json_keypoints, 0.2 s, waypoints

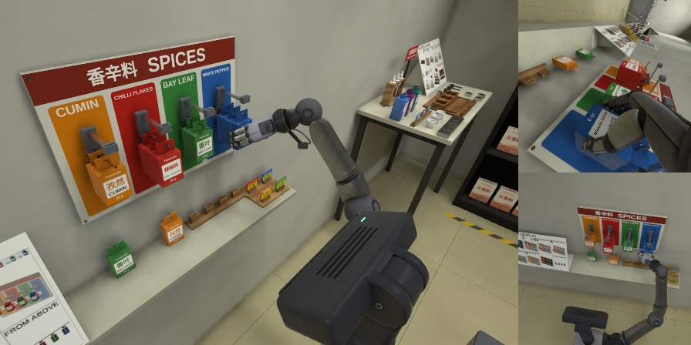R 564 -269 1095, 83 -8 -55, 9 100 0, 58, tips 13 5 105, 17 80 107, 3 72 105, -10 74 102. Base. Camera 32 271 1522, 53 -61 -58, -73 -68 4
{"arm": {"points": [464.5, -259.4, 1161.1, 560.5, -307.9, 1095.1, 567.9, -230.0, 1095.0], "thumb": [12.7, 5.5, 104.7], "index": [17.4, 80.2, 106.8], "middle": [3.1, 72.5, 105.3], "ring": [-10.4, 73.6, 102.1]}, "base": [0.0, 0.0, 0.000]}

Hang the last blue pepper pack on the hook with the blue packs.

{"arm": {"points": [462.4, -259.1, 1158.8, 558.4, -308.6, 1092.7, 566.0, -228.5, 1092.8], "thumb": [12.8, 3.8, 104.7], "index": [17.4, 81.7, 106.8], "middle": [3.0, 74.2, 105.5], "ring": [-10.4, 75.6, 102.1]}, "base": [0.5, -0.1, 0.000]}
